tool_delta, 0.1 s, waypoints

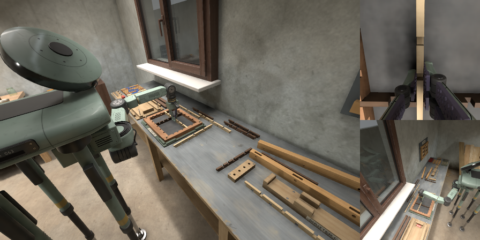R -117 640 1089, 1 100 -1, -84 1 -55, 9. Base. Camera 672, -6 52 85, 99 12 0

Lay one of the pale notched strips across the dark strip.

R501500502500498501509 B500500500
